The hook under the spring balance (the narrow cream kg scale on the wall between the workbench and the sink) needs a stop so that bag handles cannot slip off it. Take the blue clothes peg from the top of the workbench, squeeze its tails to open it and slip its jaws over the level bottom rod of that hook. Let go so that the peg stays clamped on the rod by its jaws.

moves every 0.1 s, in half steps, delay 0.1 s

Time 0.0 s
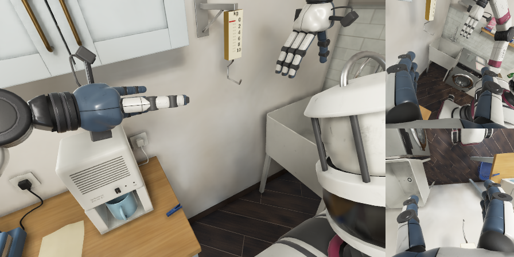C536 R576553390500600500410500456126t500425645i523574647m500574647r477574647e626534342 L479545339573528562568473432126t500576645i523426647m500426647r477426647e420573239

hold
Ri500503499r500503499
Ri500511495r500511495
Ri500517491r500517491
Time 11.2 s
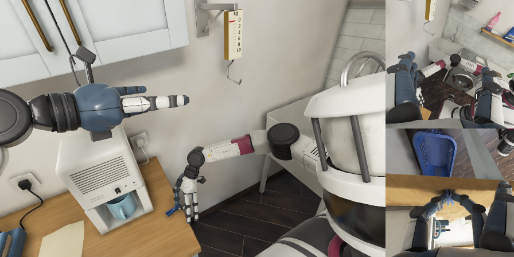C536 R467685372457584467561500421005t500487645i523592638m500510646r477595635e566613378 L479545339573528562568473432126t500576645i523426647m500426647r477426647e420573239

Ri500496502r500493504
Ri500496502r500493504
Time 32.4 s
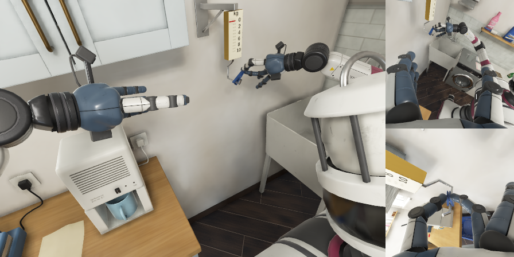C536 R547573442420528553554572543006t500485644i523602630m500509645r477601630e655586370 L479545339573528562568473432126t500576645i523426647m500426647r477426647e420573239

Rt500492500m500510500
Rt500480501i500501500m500522502r500501500
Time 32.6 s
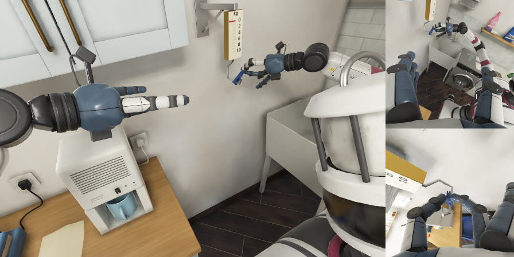C536 R547573442420528553554572543009t500484643i523602629m500510644r477602630e655586370 L479545339573528562568473432126t500576645i523426647m500426647r477426647e420573239

Rt500476501m500527502
Rt500483501
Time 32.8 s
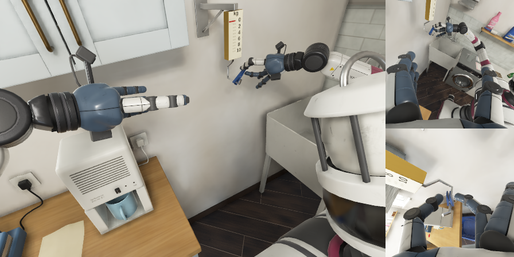C536 R547573442420528553554572543030t500474644i523603629m500522646r477602630e655586370 L479545339573528562568473432126t500576645i523426647m500426647r477426647e420573239

hold
Rt500496500r500502498
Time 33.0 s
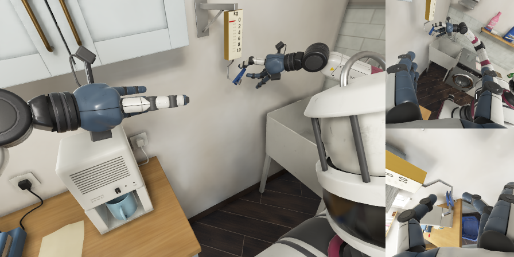C536 R547573442420528553554572543055t500463645i523602630m500535646r477601631e655586370 L479545339573528562568473432126t500576645i523426647m500426647r477426647e420573239

hold
hold
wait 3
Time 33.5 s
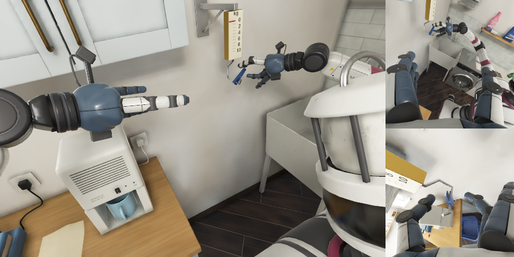C536 R547573442420528553554572543059t500461645i523601630m500538646r477601631e655586370 L479545339573528562568473432126t500576645i523426647m500426647r477426647e420573239

R501498498
R506494497
R517488489
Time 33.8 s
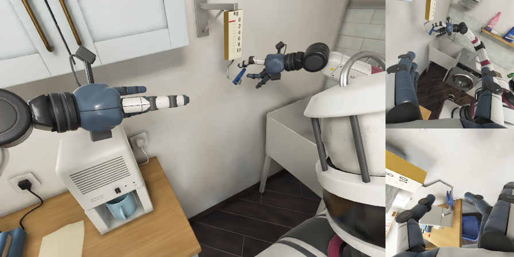C536 R547573442420528553554572543059t500461645i523601630m500538646r477601631e655586370 L479545339573528562568473432126t500576645i523426647m500426647r477426647e420573239

R530482482
R543476471
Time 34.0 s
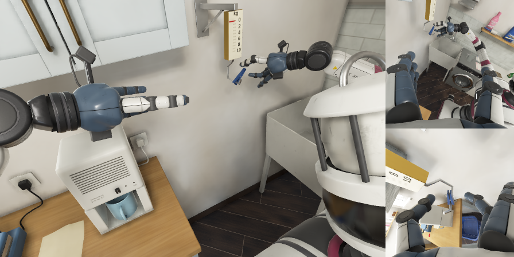C536 R550571440420528553554572543059t500461645i523601630m500538646r477601631e656586369 L479545339573528562568473432126t500576645i523426647m500426647r477426647e420573239

R557468458
R561468451
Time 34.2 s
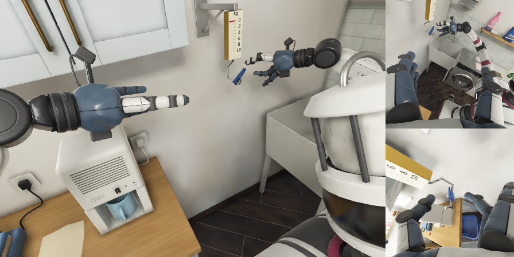C536 R555569437420528554554572543059t500461645i523601630m500538646r477601631e659587367 L479545339573528562568473432126t500576645i523426647m500426647r477426647e420573239

R556470451
R542478459
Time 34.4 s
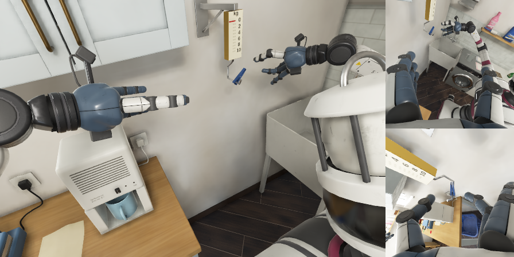C536 R561565432420528554554572543059t500461645i523601630m500538646r477601631e664588363 L479545339573528562568473432126t500576645i523426647m500426647r477426647e420573239

R530486471
R516492484
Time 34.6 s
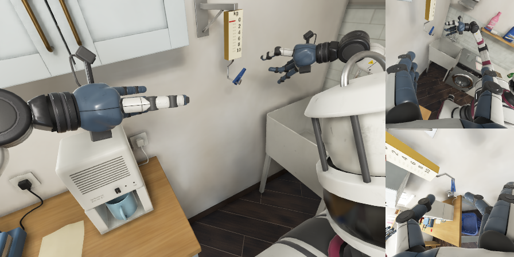C536 R565563428420528554554572543059t500461645i523601630m500538646r477601631e667589360 L479545339573528562568473432126t500576645i523426647m500426647r477426647e420573239

R507496495
hold
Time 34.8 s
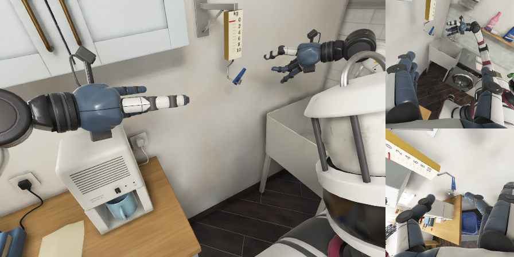C536 R567563426420528553554572543059t500461645i523601630m500538646r477601631e669590359 L479545339573528562568473432126t500576645i523426647m500426647r477426647e420573239

R500500500
hold
